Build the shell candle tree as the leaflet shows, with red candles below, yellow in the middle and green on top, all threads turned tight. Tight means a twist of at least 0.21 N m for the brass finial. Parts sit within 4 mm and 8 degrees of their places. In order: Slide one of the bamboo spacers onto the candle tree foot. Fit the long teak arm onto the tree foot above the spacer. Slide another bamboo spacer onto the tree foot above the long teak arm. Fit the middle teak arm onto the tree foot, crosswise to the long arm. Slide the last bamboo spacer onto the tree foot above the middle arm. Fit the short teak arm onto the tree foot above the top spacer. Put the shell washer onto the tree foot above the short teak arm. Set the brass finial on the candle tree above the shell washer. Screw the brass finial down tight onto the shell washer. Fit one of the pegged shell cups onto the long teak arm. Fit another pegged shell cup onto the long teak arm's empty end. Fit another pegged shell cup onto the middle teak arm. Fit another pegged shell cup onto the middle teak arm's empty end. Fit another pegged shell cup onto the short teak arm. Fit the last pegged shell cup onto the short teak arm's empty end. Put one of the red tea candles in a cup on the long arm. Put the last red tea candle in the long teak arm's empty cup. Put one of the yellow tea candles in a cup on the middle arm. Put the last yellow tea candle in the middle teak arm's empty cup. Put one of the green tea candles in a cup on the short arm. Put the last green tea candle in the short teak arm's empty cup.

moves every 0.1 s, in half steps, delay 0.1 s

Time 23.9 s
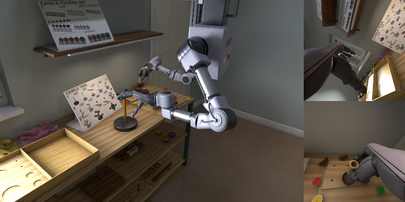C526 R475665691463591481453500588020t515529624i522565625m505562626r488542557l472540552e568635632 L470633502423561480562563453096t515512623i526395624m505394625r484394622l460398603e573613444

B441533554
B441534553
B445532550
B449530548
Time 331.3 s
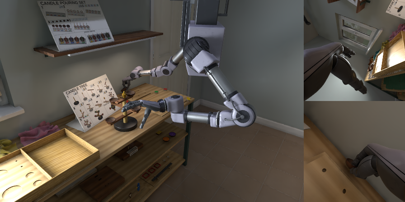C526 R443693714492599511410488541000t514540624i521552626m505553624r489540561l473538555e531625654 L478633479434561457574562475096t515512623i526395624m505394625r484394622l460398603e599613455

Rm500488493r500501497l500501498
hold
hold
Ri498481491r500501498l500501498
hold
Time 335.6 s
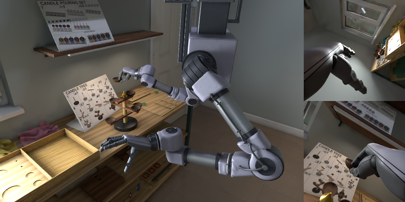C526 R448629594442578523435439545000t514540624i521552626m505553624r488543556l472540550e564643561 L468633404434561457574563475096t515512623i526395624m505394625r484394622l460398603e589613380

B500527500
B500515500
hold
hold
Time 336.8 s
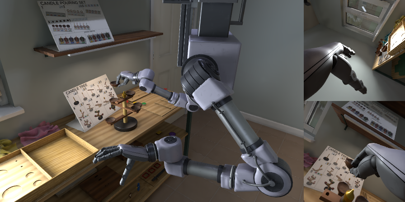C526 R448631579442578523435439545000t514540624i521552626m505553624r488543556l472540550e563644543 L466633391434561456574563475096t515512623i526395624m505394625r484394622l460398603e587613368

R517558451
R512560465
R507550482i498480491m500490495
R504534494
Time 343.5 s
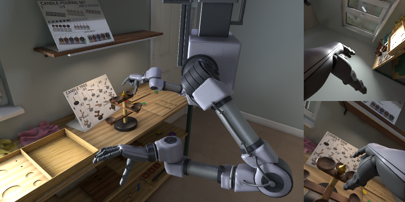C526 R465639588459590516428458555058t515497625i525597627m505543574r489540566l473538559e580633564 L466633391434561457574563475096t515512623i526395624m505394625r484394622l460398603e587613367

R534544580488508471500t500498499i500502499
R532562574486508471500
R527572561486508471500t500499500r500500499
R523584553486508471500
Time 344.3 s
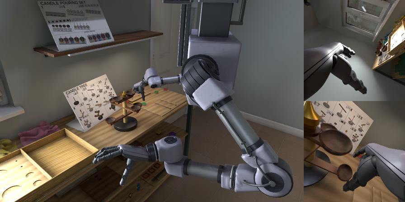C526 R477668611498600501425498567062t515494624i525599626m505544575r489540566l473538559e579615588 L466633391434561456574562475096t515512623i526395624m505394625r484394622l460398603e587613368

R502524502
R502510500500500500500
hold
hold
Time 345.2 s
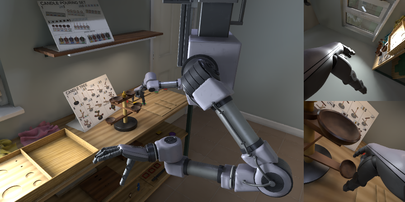C526 R477676612500600500426500567062t515494624i525599626m505544575r489540566l473538559e577623581 L466633391434561456574562475096t515512623i526395624m505394625r484394622l460398603e587613367

R506524498
R508510498502500500500
R508502496
R506500494
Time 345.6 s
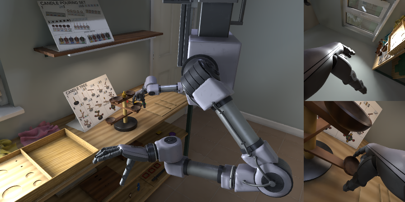C526 R478681611500600500426500567062t515494624i525599626m505544575r489540566l473538559e577626577 L466633391434561457574563475096t515512623i526395624m505394625r484394622l460398603e587613367

hold
Ri500499500
hold
hold
R494500504i500498500
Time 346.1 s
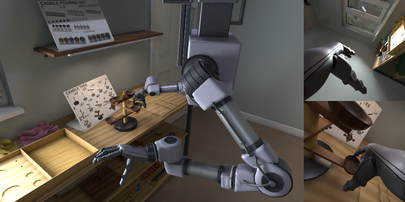C526 R479681610500600500426500567062t515494624i525599625m505544575r489540566l473538559e578626577 L466633391434561457574563475096t515512623i526395624m505394625r484394622l460398603e587613367

R488500509
R490500507
Ri500501500
hold
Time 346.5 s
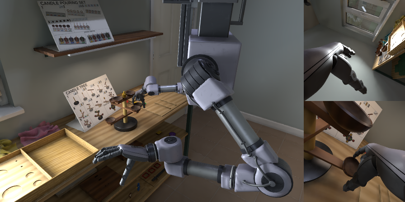C526 R477681612500600500426500567061t515494624i525597625m505544575r489540566l473538559e576626577 L466633391434561457574563475096t515512623i526395624m505394625r484394622l460398603e587613367

hold
R504500498
R508500496498502502500
R508500494
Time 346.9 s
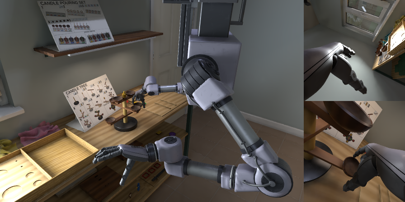C526 R478681611500600500426500567062t515494624i525598625m505544575r489540566l473538559e576626577 L466633391434561457574563475096t515512623i526395624m505394625r484394622l460398603e587613367

R506500496500500500500
R506500496
R506500496
hold
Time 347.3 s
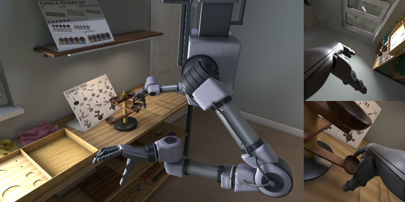C526 R479681610499600500426500567062t515494624i525599625m505544575r489540566l473538559e578625577 L466633391434561457574563475096t515512623i526395624m505394625r484394622l460398603e587613367

hold
Ri500498501
hold
R494502504
R486500509
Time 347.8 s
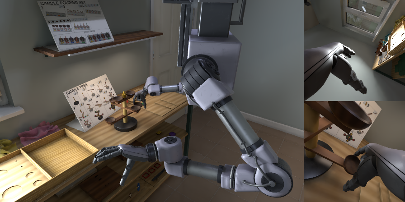C526 R479681610500600500426500567062t515494624i525599626m505544575r489540566l473538559e578625577 L466633391434561457574563475096t515512623i526395624m505394625r484394622l460398603e587613367

R488500509
hold
hold
Ri500501500
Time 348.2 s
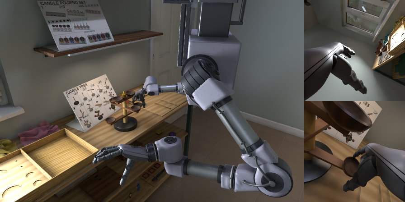C526 R478681612500600500426500567061t515494624i525598626m505544575r489540566l473538559e576626577 L466633391434561457574563475096t515512623i526395624m505394625r484394622l460398603e587613367

hold
R502500498
R506500496
R506500494
R506498496
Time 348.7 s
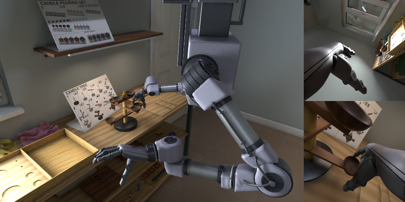C526 R478681611500600500426500567062t515494624i525599626m505544575r489540566l473538559e577626577 L466633391434561457574563475096t515512623i526395624m505394625r484394622l460398603e587613367

R506500496
R506500496
Ri500499500
Ri500497500
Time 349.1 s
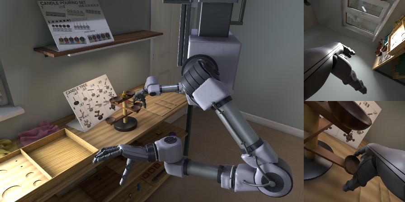C526 R479681610500600500426500567063t515494624i525600626m505544575r489540566l473538559e578625577 L466633391434561457574563475096t515512623i526395624m505394625r484394622l460398603e587613367

R502502500
hold
R492500504i500497500
R485500511
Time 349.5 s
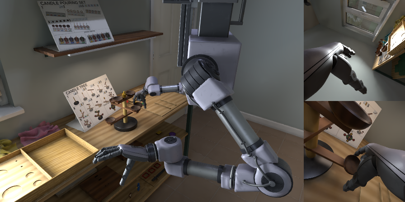C526 R479681610500600500426500567062t515494624i525599625m505544575r489540566l473538559e578625577 L466633391434561457574563475096t515512623i526395624m505394625r484394622l460398603e587613367

R486500509i500499500
Ri500502500
hold
hold
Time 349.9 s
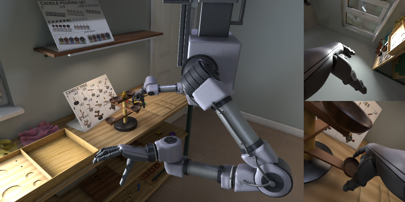C526 R477681612500600500426500567061t515494624i525598625m505544575r489540566l473538559e576626577 L466633391434561457574563475096t515512623i526395624m505394625r484394622l460398603e587613367

R506500498
R510500495
R510500495
R506500496
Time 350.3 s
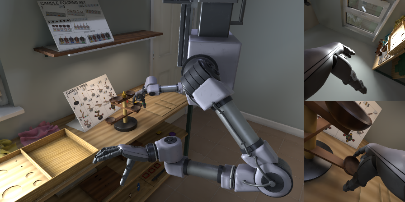C526 R479681611500600500426500567062t515494624i525598625m505544575r489540566l473538559e577626577 L466633391434561457574562475096t515512623i526395624m505394625r484394622l460398603e587613367

R506500496
R508500496
R508500496
R506500496
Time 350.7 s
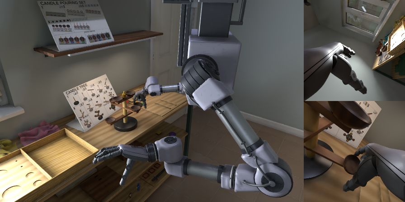C526 R480681610500600500426500567062t515494624i525600625m505544575r489540566l473538559e579625577 L466633391434561457574563475096t515512623i526395624m505394625r484394622l460398603e587613367

Ri500497501
hold
Ri499495501
R500500500
R492502506i499494501
R485502511i499495502
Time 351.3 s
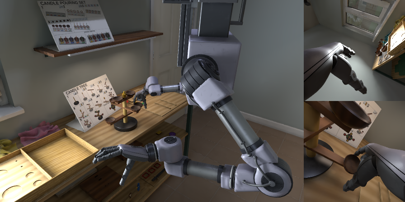C526 R480681610500600500426500567063t515494624i525600625m505544575r489540566l473538559e579625578 L466633391434561457574563475096t515512623i526395624m505394625r484394622l460398603e587613367

R486500509i500496501
Ri500501500
Ri500502499
Ri500503499
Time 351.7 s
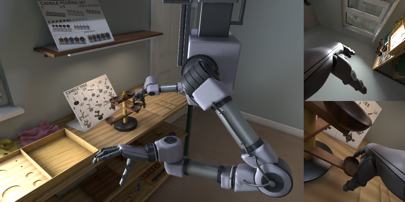C526 R478681611500600500426500567060t515494624i525595626m505544575r489540566l473538559e577626577 L466633391434561457574563475096t515512623i526395624m505394625r484394622l460398603e587613367

hold
R498498498
R500498496
R502498496
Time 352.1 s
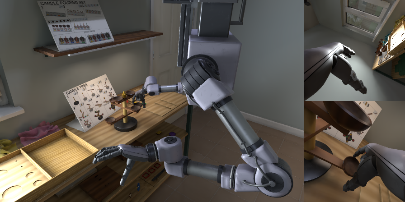C526 R478681611500600500426500567062t515494624i525598626m505544575r489540566l473538559e576626577 L466633391434561457574563475096t515512623i526395624m505394625r484394622l460398603e587613367

R506500496
R508500496
R508500496
R508500496
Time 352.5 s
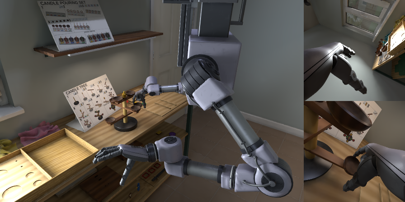C526 R479681610500600500426500567062t515494624i525599625m505544575r489540566l473538559e578626577 L466633391434561457574563475096t515512623i526395624m505394625r484394622l460398603e587613367

R508500494
hold
hold
Ri500497501
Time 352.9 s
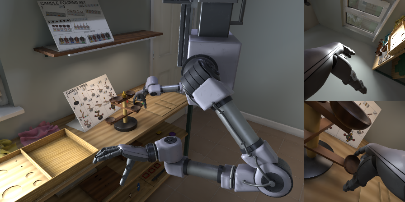C526 R480681609500600500426500567063t515494624i525601625m505544575r489540566l473538559e579625577 L466633391434561457574563475096t515512623i526395624m505394625r484394622l460398603e587613367

R500502500i500496501
R488500509
R481500515i499495501
R485500511502500500500i500498501
Ri500501500
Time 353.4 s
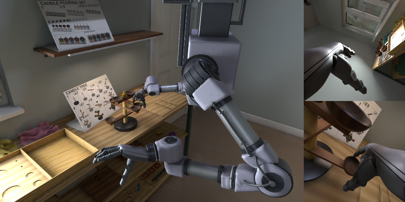C526 R478681611500600500426500567061t515494624i525597626m505544575r489540566l473538559e577626577 L466633391434561457574563475096t515512623i526395624m505394625r484394622l460398603e587613367

R500500500
hold
R498496500t500502500i500499500
R500482500t500505500i500496500
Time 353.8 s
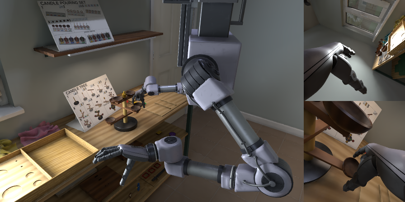C526 R477681612500600501426499567061t515494624i525598626m505544575r489540566l473538559e576627577 L466633391434561457574563475096t515512623i526395624m505394625r484394622l460398603e587613367

R500466500t500509500i499493500
R502452506t500510496i499490496
R503446514500502500500t500511491i499490492
R508472546500506500500t500510486i499490487
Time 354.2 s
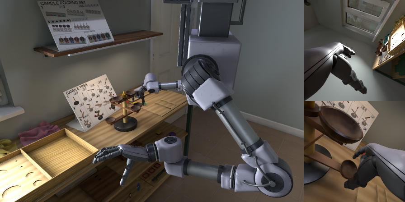C526 R477674612500600501426499567048t515503624i524590625m505544575r489540566l473538559e577622582 L466633391434561457574563475096t515512623i526395624m505394625r484394622l460398603e587613367

R514504575500510500500t500509487i499491487
R517530589500512500500t500505500i500495499m500500499
R515544587500514502500t500500499i500501499
R515554585502514502500t500501498i500499498
